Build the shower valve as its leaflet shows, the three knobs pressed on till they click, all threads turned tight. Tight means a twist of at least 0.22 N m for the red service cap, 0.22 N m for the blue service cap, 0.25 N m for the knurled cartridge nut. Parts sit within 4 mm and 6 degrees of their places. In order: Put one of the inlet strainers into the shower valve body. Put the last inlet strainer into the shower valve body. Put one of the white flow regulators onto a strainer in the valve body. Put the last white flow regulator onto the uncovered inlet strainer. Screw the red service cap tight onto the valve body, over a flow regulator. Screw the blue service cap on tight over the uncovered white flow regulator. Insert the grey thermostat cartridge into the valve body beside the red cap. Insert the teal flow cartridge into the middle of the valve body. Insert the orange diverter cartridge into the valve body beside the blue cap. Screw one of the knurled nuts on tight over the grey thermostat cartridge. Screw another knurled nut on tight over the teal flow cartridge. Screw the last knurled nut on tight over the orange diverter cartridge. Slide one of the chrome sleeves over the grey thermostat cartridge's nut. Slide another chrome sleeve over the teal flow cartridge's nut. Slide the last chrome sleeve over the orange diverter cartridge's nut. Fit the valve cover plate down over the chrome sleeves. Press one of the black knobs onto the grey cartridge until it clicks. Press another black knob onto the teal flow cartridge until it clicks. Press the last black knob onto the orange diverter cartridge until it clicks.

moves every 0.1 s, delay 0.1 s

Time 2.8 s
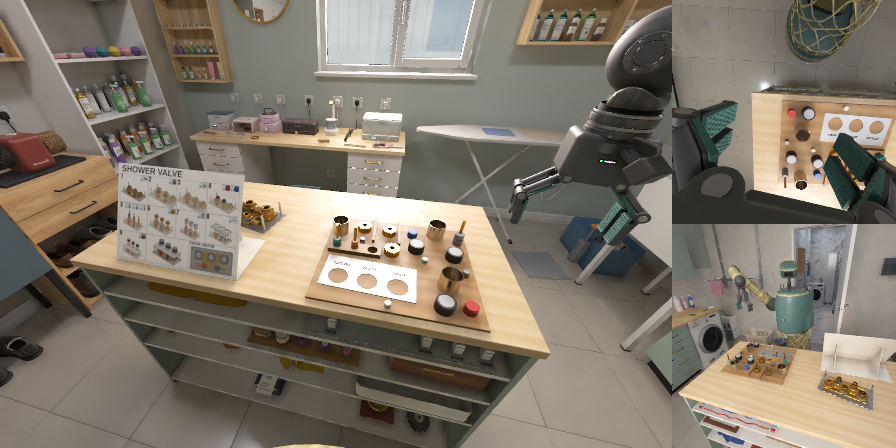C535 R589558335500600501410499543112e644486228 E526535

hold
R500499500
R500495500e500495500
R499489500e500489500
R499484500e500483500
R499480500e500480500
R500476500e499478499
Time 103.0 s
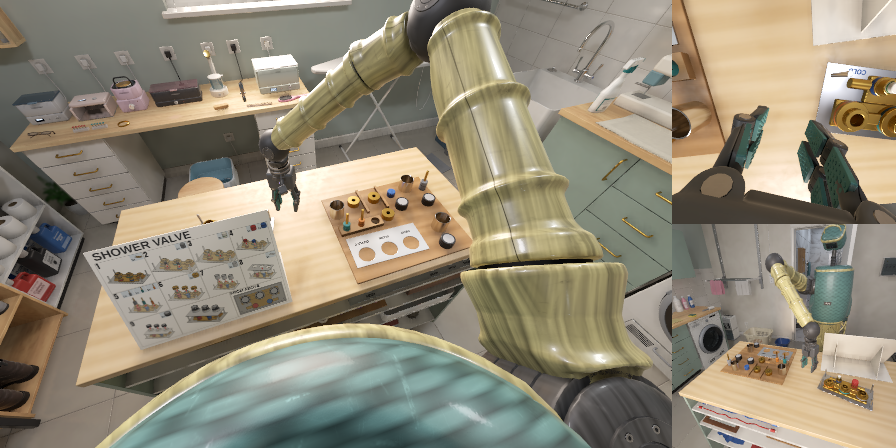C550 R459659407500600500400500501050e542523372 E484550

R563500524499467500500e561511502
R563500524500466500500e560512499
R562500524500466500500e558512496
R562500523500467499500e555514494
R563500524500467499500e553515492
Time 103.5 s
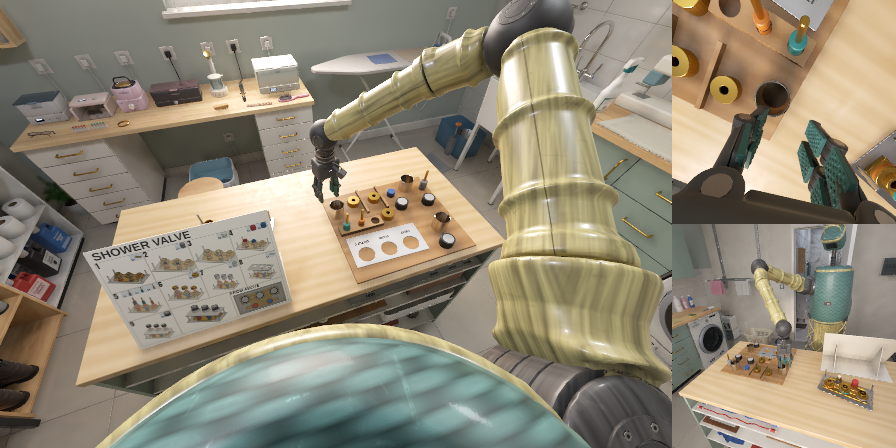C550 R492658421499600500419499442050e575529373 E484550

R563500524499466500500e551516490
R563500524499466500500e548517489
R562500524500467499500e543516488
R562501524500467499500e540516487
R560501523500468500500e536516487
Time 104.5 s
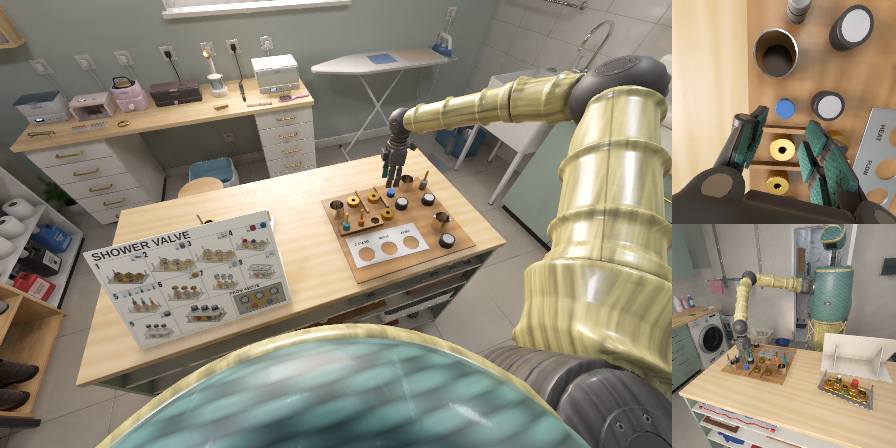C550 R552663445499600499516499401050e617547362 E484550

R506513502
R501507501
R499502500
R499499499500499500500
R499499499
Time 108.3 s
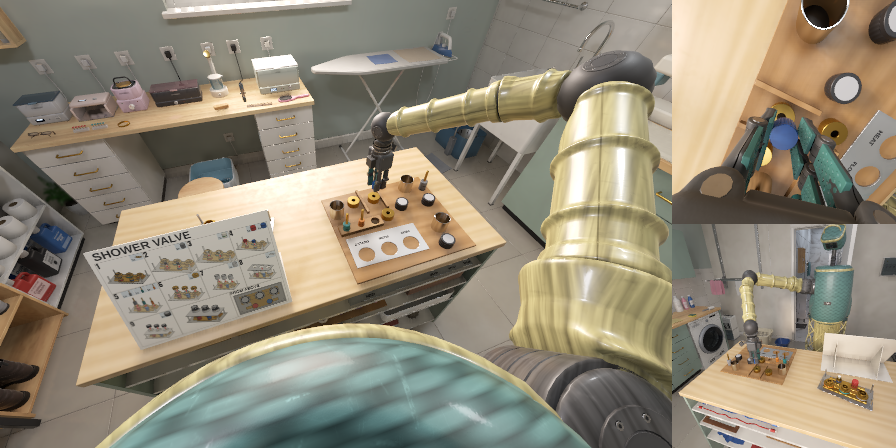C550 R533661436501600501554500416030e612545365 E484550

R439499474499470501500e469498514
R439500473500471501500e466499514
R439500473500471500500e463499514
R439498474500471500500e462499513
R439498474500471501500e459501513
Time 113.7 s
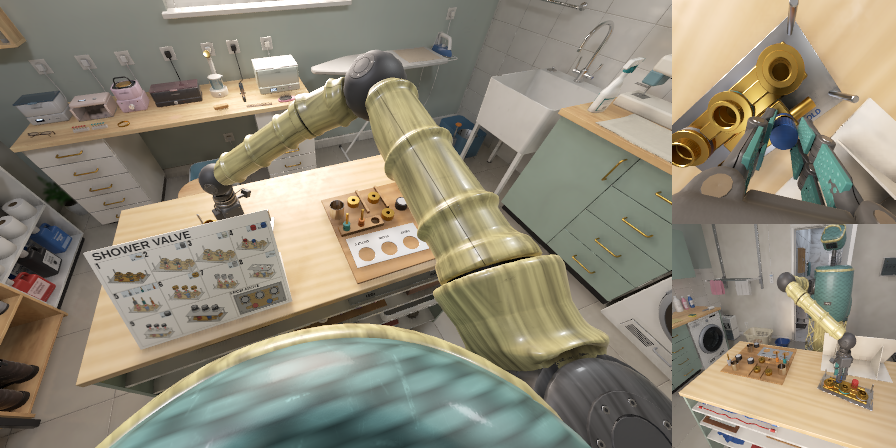C550 R416672383499600499557500418030e518549375 E484550

R500502501501555499500
R500502501501555499500e486484492
R500501501502555499500e486485492
R500501501502555499500
R500501501502555499500e483483489
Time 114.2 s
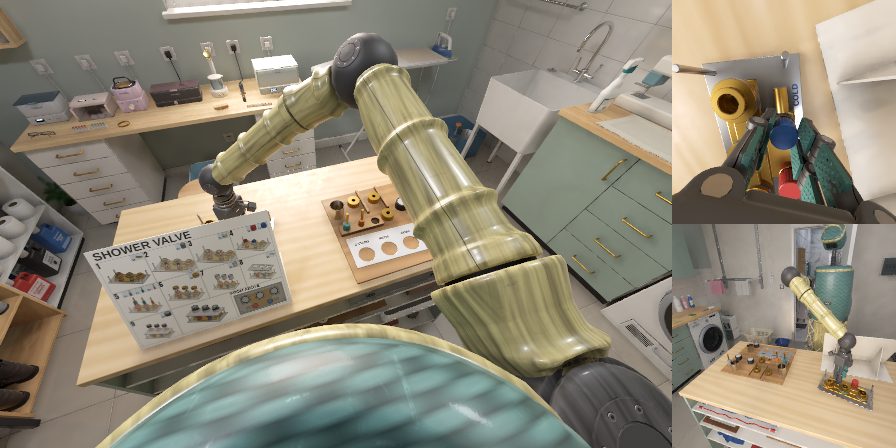C550 R416672383500600499461499408030e512542371 E484550

R500501501502555499500
R500501501502555499500
R500501501502554499500e477482485
R500500501502555499500
R500500502501555499500
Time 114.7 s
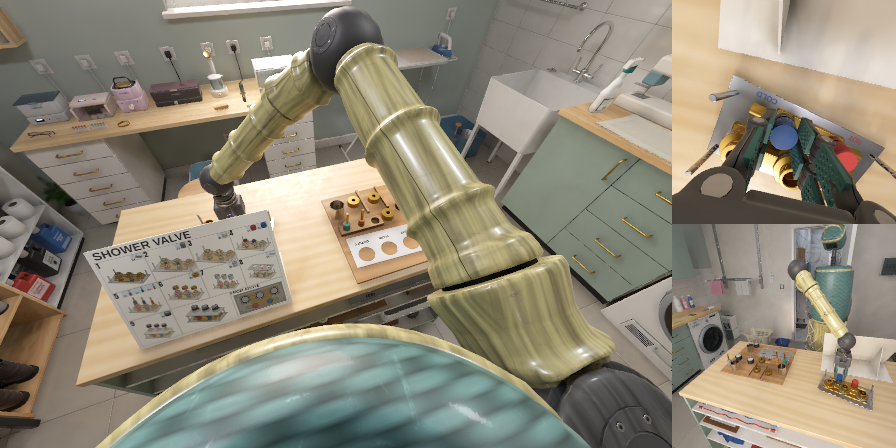C550 R416672383499600499401499483030e504533366 E484550

R500500502501555499500e475483481
R500500502501554498500
R500499502501555498500e474485479
R500499502501555498500
R500499502501555499500
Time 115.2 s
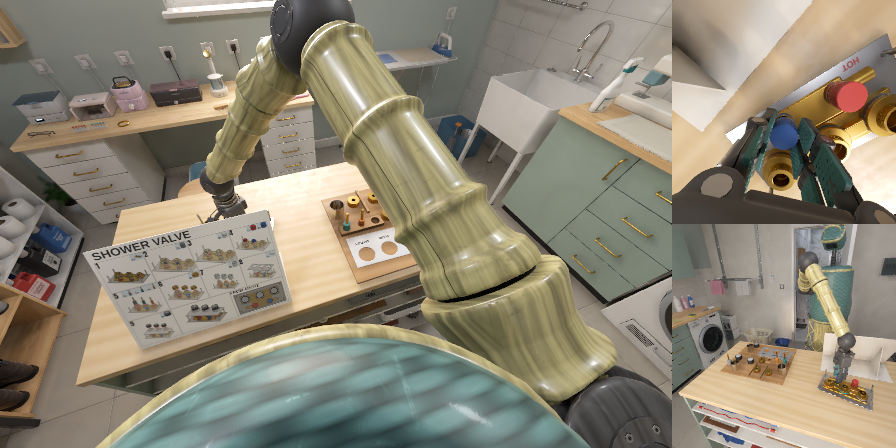C550 R416672383499600499434500575030e493524356 E484550

R500499502501554499500e473490478
R499499502501541499500
R500499502500519499500
hold
hold
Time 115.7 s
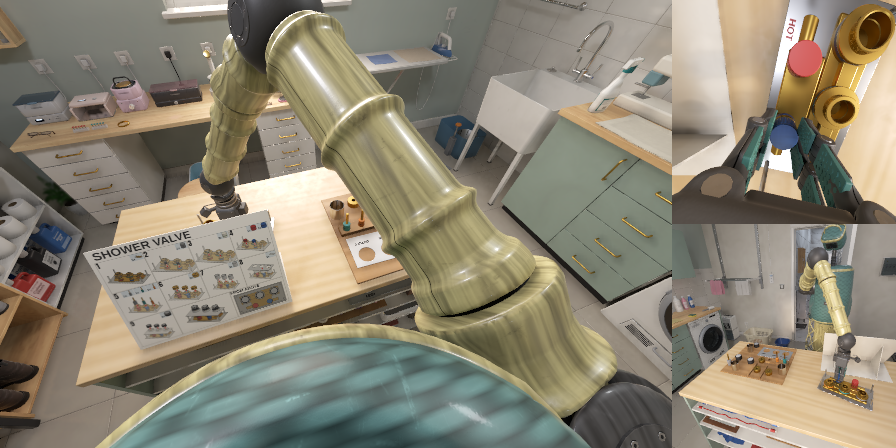C550 R416672383499600499494501600030e483520347 E484550

R500498502500500499511
hold
hold
R500500500
R500500499500495500500
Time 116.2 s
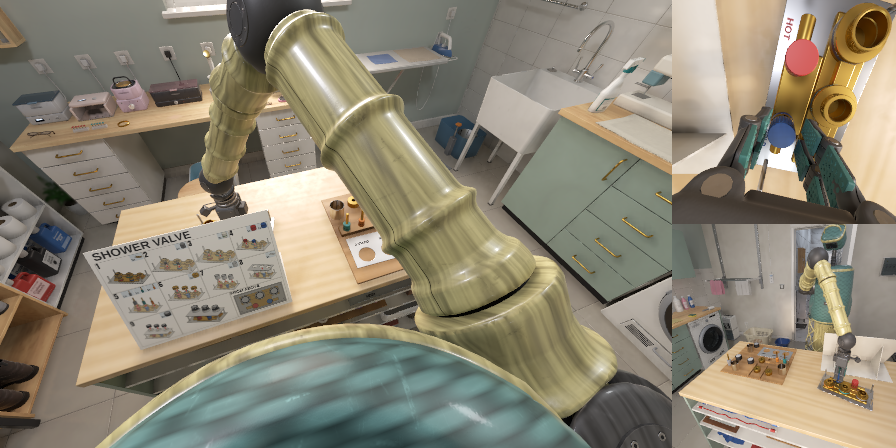C550 R416672383500600499495501600041e483520347 E484550

R500500499500477500500
R500501500500458499500e518509517
R501501500500449499500
R500500501499448500500
R500500500499448500500e525514521
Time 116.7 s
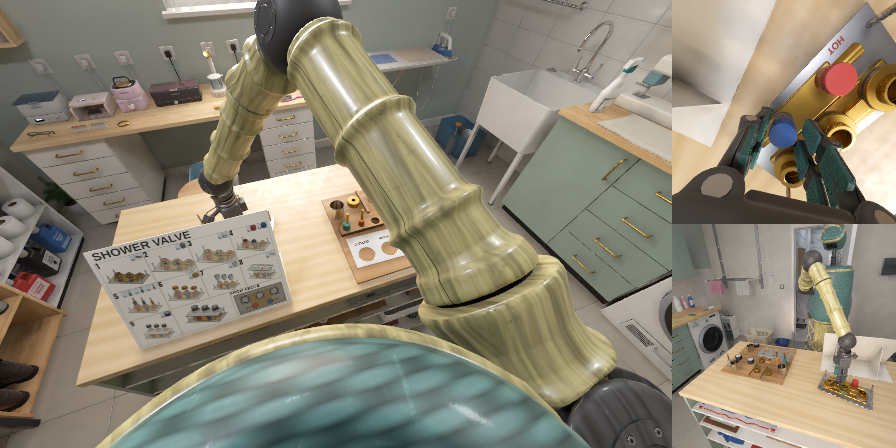C550 R416672383500600500437500578041e488523352 E484550

R500500499499448500500
R500501499499448500500e522516518
R500501500499448500500
R500501500500448500500e520516515
R500500500500448500500
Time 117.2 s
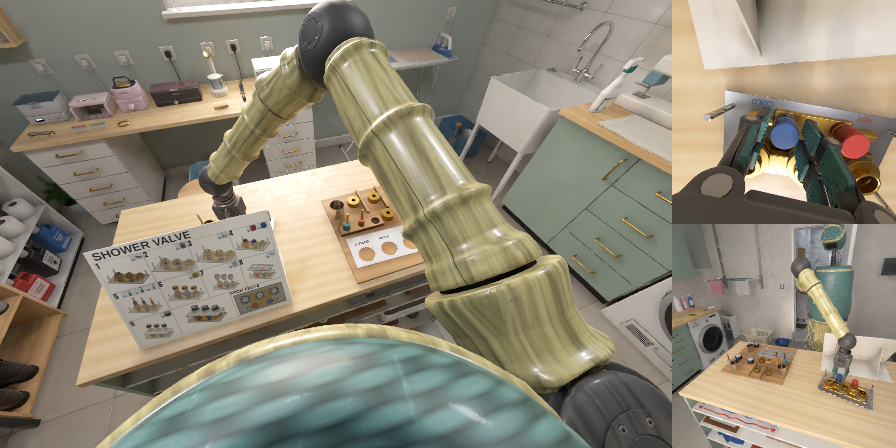C550 R416672383500600499400500492041e500530363 E484550

R500500499499449500500e518517513
R500500499499449500500
R500501499499448500500e516517511
R499500500500447500500
R500500500500448500500e514518510
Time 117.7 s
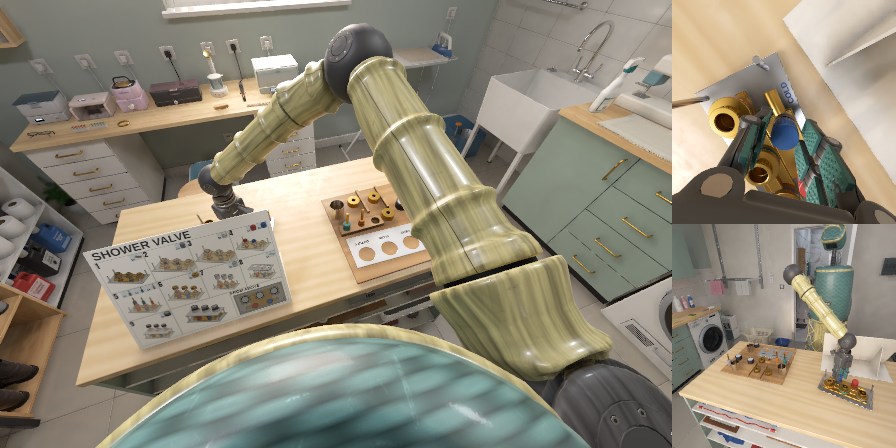C550 R416672383500600500450500413041e509539369 E484550

R500500499499448500500
R500501499499448500500e512517508
R500500500500448500500
R500500499500448500500e508512505
R499500499499448500500e509513505
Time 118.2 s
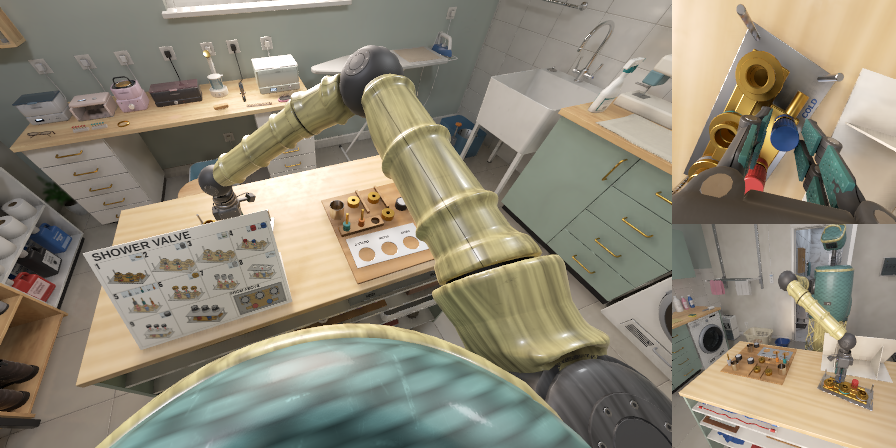C550 R416672383500600500544500410041e516547374 E484550

R500501500499448500500e509514505
R500500500499448500500e507512504
R500500500500448500500e508512504
R499500499500448500500
R500501499499448500500e506511503
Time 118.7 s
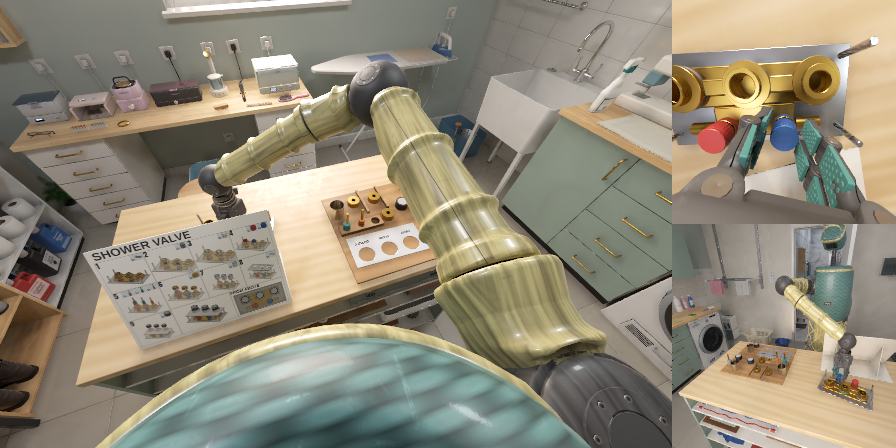C550 R416672383500600500599500485041e521554376 E484550

R500500500499453500500
R501500500500472500500e504507502
R500499499500491500500
R500500499500499500500
R499500500500500500482
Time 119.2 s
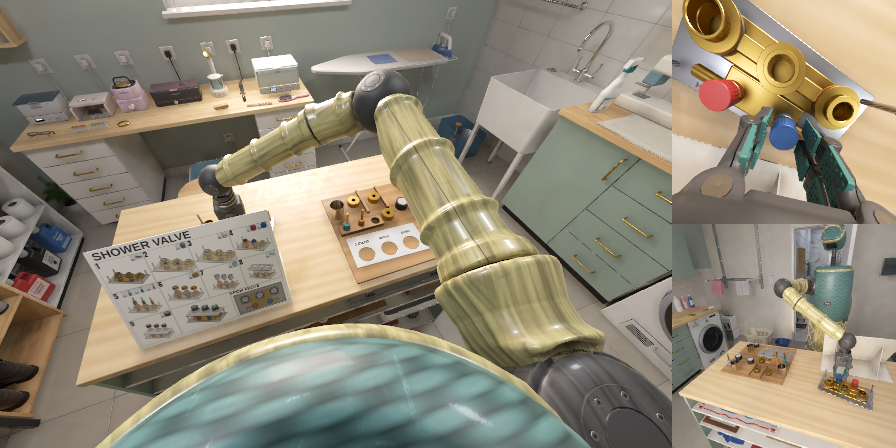C550 R416672383500600500592500538041e523557377 E484550

hold
R500500500
hold
R500500500500505500500
R500500500500524500500
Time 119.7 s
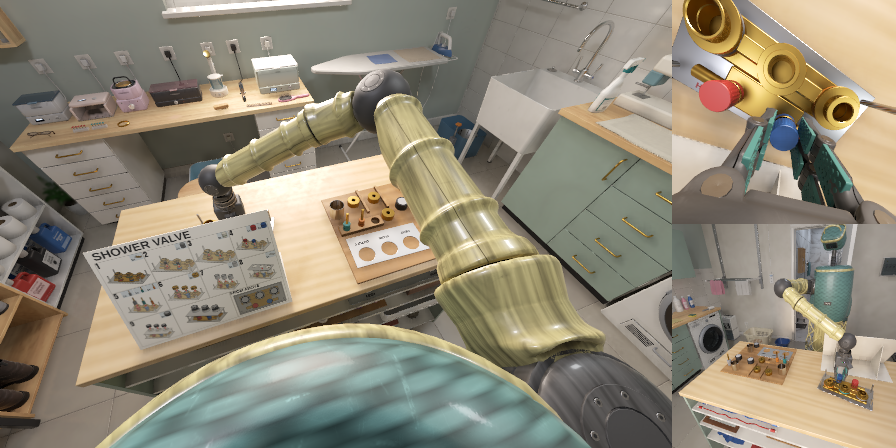C550 R416672383500600500593500538031e523557377 E484550

R500500500501542500490e496492498
R500500500501550500500
R500500500501552500500e494490497
R500499500501552500500
R500499500501552500500e492488496
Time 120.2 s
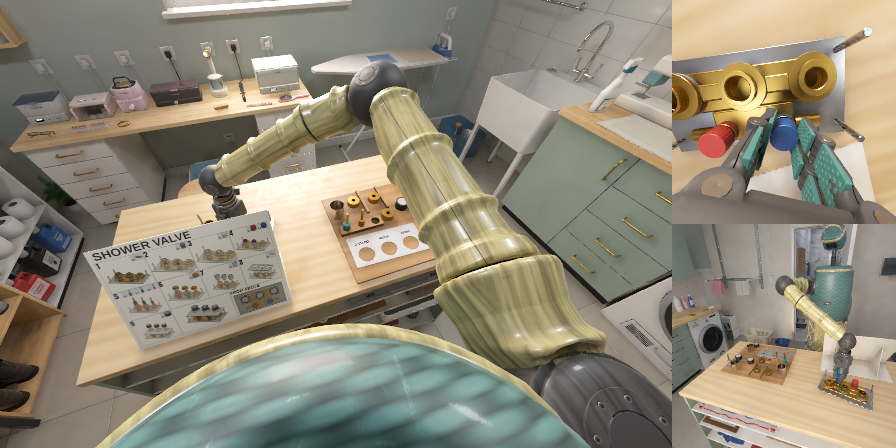C550 R416672383500600499591500459030e520554376 E484550

R500499500502552500500e492488496
R500499500502552500500
R500499500502552500500e489485494
R500499500502552499500
R500499501502553500500e488485493
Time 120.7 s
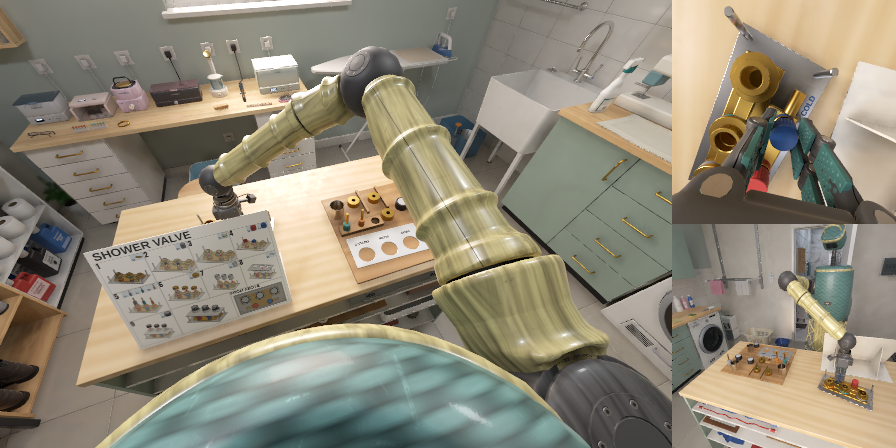C550 R416672383500600499518499402030e516547374 E484550

R500499501502552500500
R500499501502552499500
R500498501502552499500e484480489
R500498501502552499500
R500498501502552499500e482482488
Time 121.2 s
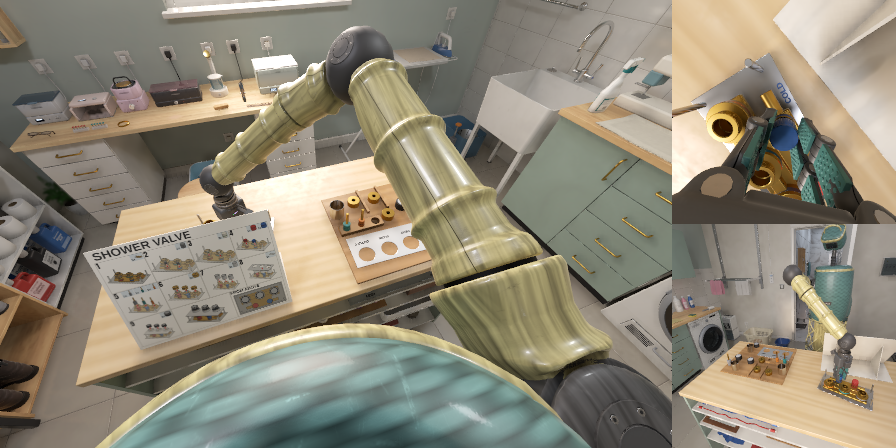C550 R416673383499600498429498430030e510540370 E484550

R500498501502552499500
R500498502502553498500e480481485
R500498502502552498500
R500497502502552498500
R500497502502552498500e475481480
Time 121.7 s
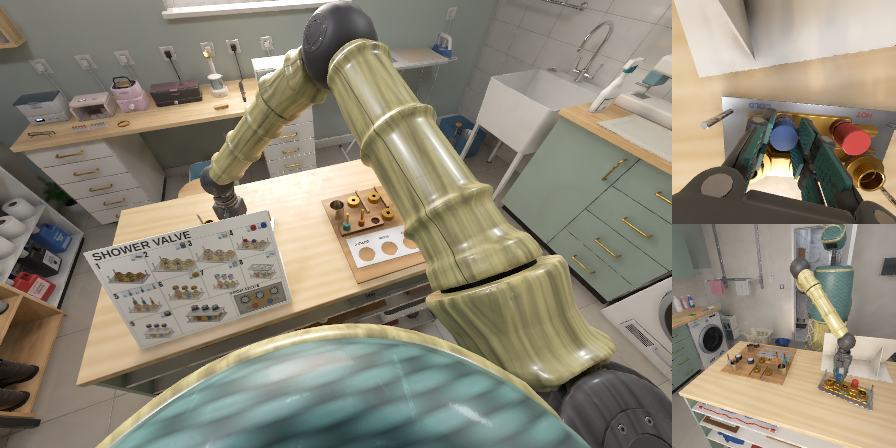C550 R416673383499600498402499519030e501531364 E484550

R500497502501552498500
R500497502501552499500
R500497502501552498500e474485478
R500496502501552498500
R500496502501548499500
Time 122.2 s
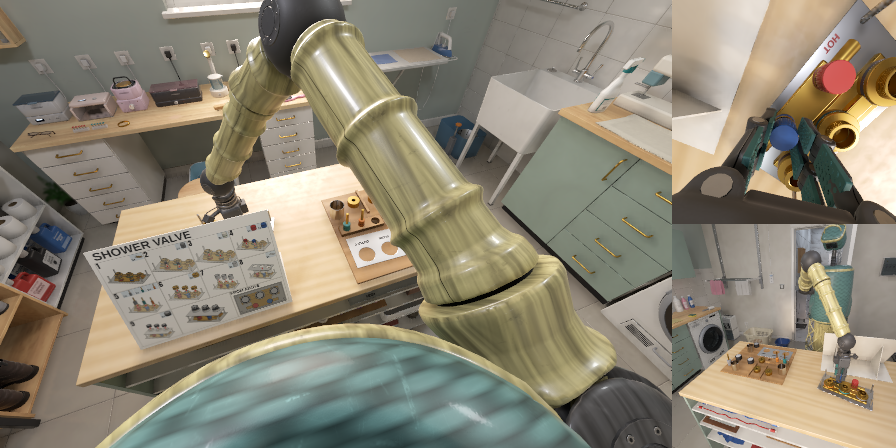C550 R416673383499600499460501592030e490523354 E484550

R500496502501529499500e486493487
Re496497495
hold
hold
R500496502501500499511
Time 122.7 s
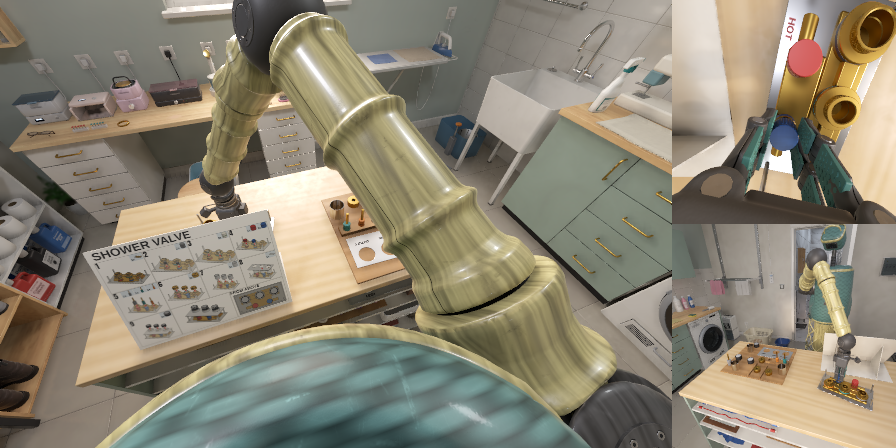C550 R416673382499600499495501600030e484521348 E484550

hold
hold
hold
R500501499500494500500
R500500499499476500500
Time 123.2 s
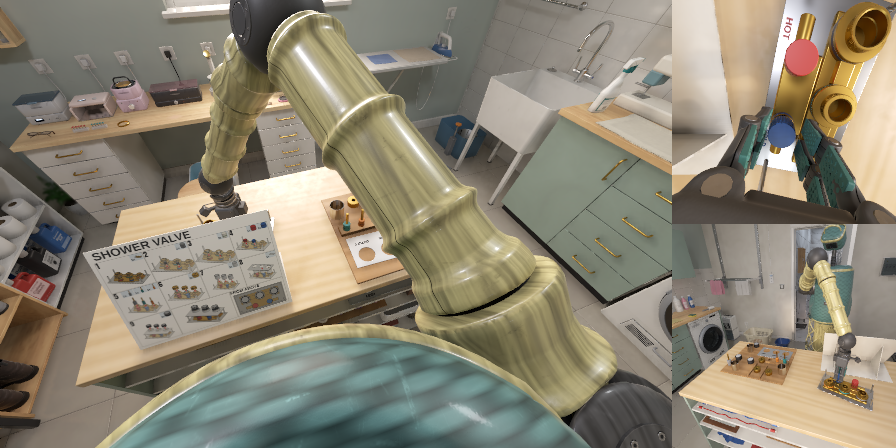C550 R416672383500600500494500600041e483520347 E484550

R501500500499458499500e520509518
R501500501499449500500
R500501500499448500500e524513521
R499501499500448500500
R499500499500448500500e522515518
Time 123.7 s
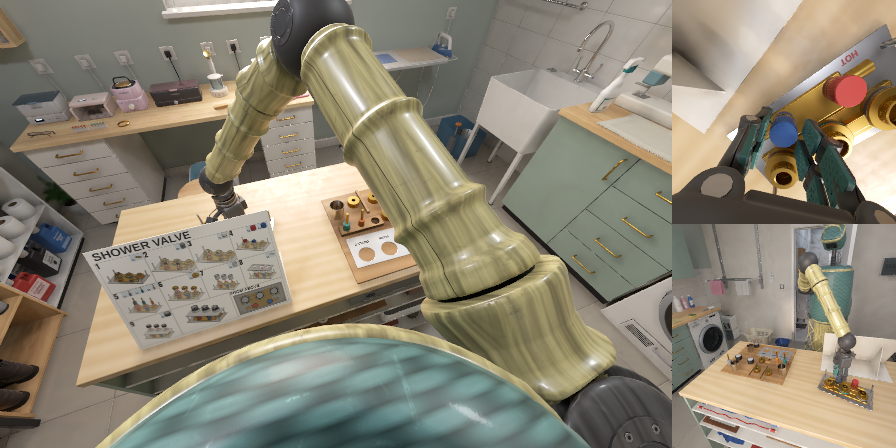C550 R416672383500600499424501565041e492525356 E484550

R500500499499448500500
R501500500499448500500e522517517
R500500500499448500500
R500500500500448500500e518518514
R500501499500448500500
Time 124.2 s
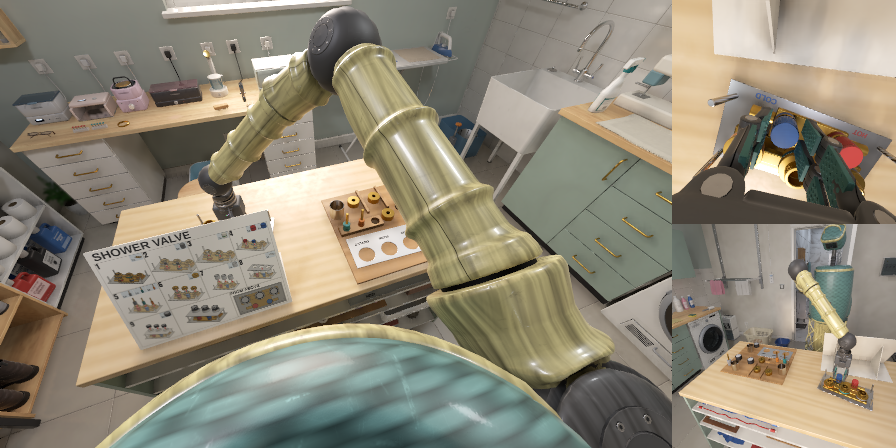C550 R416672383500600499404500473041e503533365 E484550

R500501499499449500500
R500500500499448500500e515516510
R499500500499448500500e515518510
R500501499500448500500
R500500499500448500500e512516508
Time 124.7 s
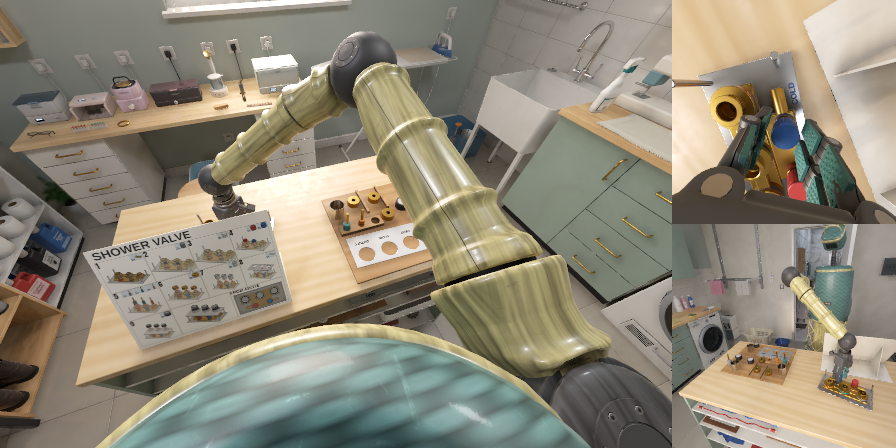C550 R416672383500600500468500405041e512542371 E484550

R500500499499448500500
R500500500499448500500e510514506
R500500500500448500500e509512505
R500500500500448500500
R500500499499448500500e508514505
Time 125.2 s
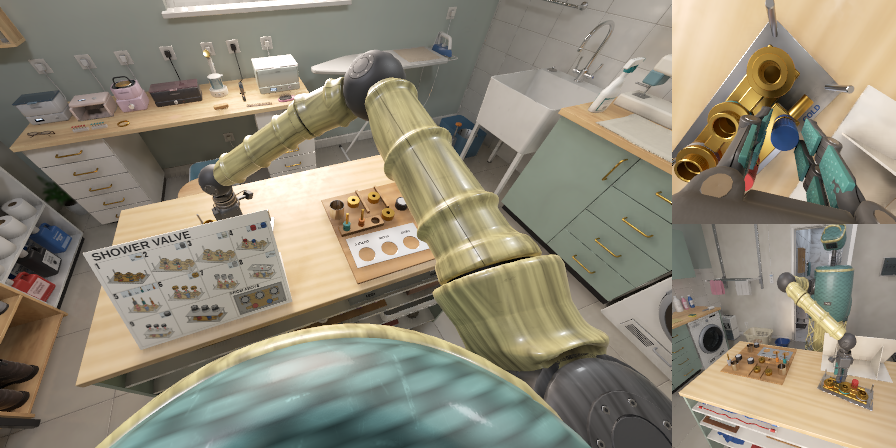C550 R416672383500600500560500420041e518549374 E484550

R500501499499448499500
R500500500499448500500e508513504
R500500500500448500500
R500500499500448500500e507510503
R499499499499453500500
